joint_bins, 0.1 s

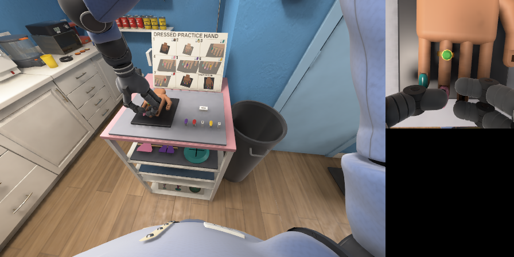R joints 135 -5 -110 110 -59 33 -61, 548 213 68, 6 -9 -99, -9 -99 8, 7, tips 0 -14 155, 15 15 160, -15 15 160. Torso joints 477. Camera 132 1 432, 67 2 -74, 3 -100 0

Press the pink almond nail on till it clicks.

129 131 130 129 128 130 127 25 128 127 128 128 128 128 128 128 128 128
